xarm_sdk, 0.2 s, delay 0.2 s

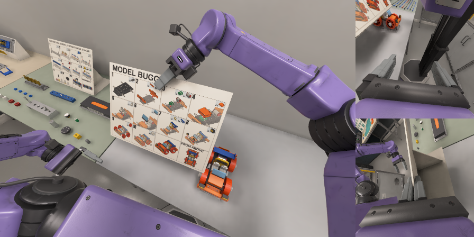R 443 182 1245, -34 65 -68, 86 -8 -50, 7. L 166 379 1003, -11 -90 -42, -99 12 1, 94. Base. Camera 122 23 1520, 59 19 -79, 30 -95 0
right.set_servo_cartesian([443.2, 181.9, 1245.1, -143.8, -32.3, 63.5])
right.set_gripper_position(64)
left.set_servo_cartesian([165.5, 379.5, 1002.6, 179.2, -64.9, -96.2])
left.set_gripper_position(848)
base.move(0.0, 0.0, 0.0)

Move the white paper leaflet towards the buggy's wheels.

right.set_servo_cartesian([440.4, 229.6, 1172.6, -143.8, -32.4, 62.9])
right.set_gripper_position(0)
left.set_servo_cartesian([165.3, 379.5, 1002.6, 179.3, -64.9, -96.3])
left.set_gripper_position(850)
